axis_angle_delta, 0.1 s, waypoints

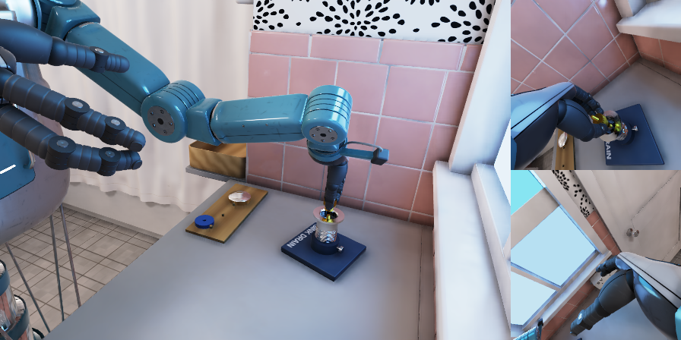R 476 -20 395, 57 75 -33, 67 -66 -34, 96, tips 15 -12 123, 21 106 124, 4 106 125. L 585 374 128, 0 0 -100, 11 -99 0, 17, tips 15 -32 124, 24 -63 125, 6 -65 125. Base. Camera 695 -228 469, -38 82 -43, 90 43 3

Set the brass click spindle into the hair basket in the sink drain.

right position: 0.0 0.0 0.0
left position: 0.0 0.0 -0.4; rotation: 0.71 0.05 -0.70 0.4; gripper: 0.3; thumb: 0.2 -1.5 -0.5; index: -0.1 0.9 -0.3; middle: 0.0 0.8 -0.3
base: 0.1 -0.1 0.0
